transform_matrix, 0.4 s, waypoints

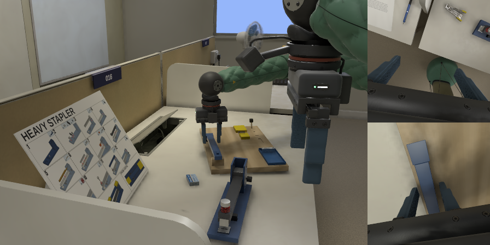R 779 -392 46, -3 0 -100, -98 -21 3, 42. L 589 371 310, 0 0 -100, 0 -100 0, 110. Camera 678 847 500, 16 -94 -30, -99 -16 0
right matrix: 0.209 -0.978 -0.029 0.779 -0.978 -0.209 0.002 -0.392 -0.008 0.027 -1.000 0.046; gripper: 0.042
left matrix: 1.000 0.001 -0.002 0.589 0.001 -1.000 0.001 0.371 -0.002 -0.001 -1.000 0.310; gripper: 0.110

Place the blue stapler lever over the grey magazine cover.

right matrix: 0.208 -0.978 -0.029 0.779 -0.978 -0.209 0.005 -0.392 -0.011 0.028 -1.000 0.046; gripper: 0.000
left matrix: 1.000 0.001 -0.002 0.589 0.001 -1.000 0.003 0.371 -0.002 -0.003 -1.000 0.310
